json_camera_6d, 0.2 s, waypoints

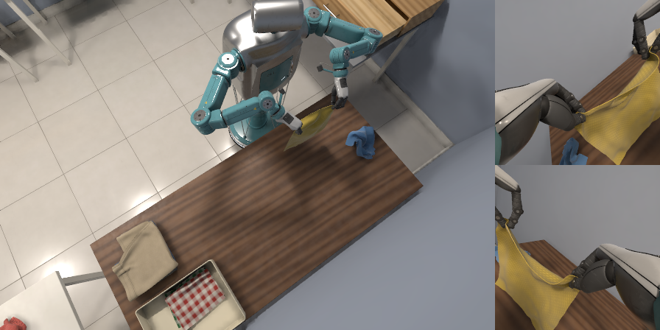R 227 -162 1230, 34 27 90, 70 57 -44, 0, tips 14 43 124, 21 49 125, 6 49 127. L 407 -279 1268, -10 57 82, -36 -78 50, 0, tips 15 -43 123, 21 -53 125, 5 -50 123. Base. Camera 1487, 0 -29 -96
{"right": {"position": [0.227, -0.162, 1.230], "rotation": [0.627, -0.779, -0.006, 0.699, 0.565, -0.438], "gripper": 0.000, "thumb": [0.014, 0.043, 0.124], "index": [0.021, 0.049, 0.125], "middle": [0.006, 0.049, 0.127]}, "left": {"position": [0.407, -0.279, 1.268], "rotation": [-0.926, 0.248, -0.283, -0.364, -0.784, 0.503], "gripper": 0.000, "thumb": [0.015, -0.043, 0.123], "index": [0.021, -0.053, 0.125], "middle": [0.005, -0.050, 0.123]}, "base": [0.000, 0.000, 0.000]}

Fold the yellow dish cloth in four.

{"right": {"position": [0.212, -0.172, 1.253], "rotation": [0.635, -0.772, -0.004, 0.699, 0.577, -0.423], "gripper": 0.000, "thumb": [0.019, 0.075, 0.108], "index": [0.018, 0.027, 0.114], "middle": [0.005, 0.037, 0.119]}, "left": {"position": [0.395, -0.292, 1.287], "rotation": [-0.925, 0.249, -0.287, -0.366, -0.792, 0.490], "gripper": 0.000, "thumb": [0.019, -0.070, 0.110], "index": [0.019, -0.034, 0.116], "middle": [0.005, -0.043, 0.120]}, "base": [0.000, 0.000, 0.000]}
